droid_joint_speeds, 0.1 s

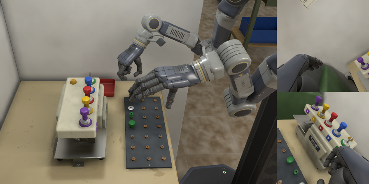R joints 43 16 -38 103 31 -83 -21, 474 -184 936, -4 10 -99, 90 43 0, 18, tips 17 24 106, 17 70 108, 6 44 75, -10 40 66, -22 40 59. L joints -55 28 60 136 -9 -84 -22, 467 191 1138, 47 0 -88, -88 -1 -47, 96, tips 15 12 123, 21 -106 124, 4 -106 125, -13 -107 122, -28 -104 102. Torso joints 668. Base. Camera 610 819 1661, -13 -78 -62, -99 14 4

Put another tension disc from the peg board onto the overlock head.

[0.06, -0.40, 0.03, -0.48, -0.10, 0.63, -0.52, 0.81, 0.000, 0.000, 0.000, 0.000, 0.000, 0.000, 0.000, 0.000, 0.000, 0.000, 0.000, 0.000, 0.000, 0.000, 0.000, 0.00, 0.00, 0.00, 0.00, 0.00, 0.00, 0.00, 0.00, 0.000, 0.000, 0.000, 0.000, 0.000, 0.000, 0.000, 0.000, 0.000, 0.000, 0.000, 0.000, 0.000, 0.000, 0.000, 0.000, 0.000, 0.000, 0.00]
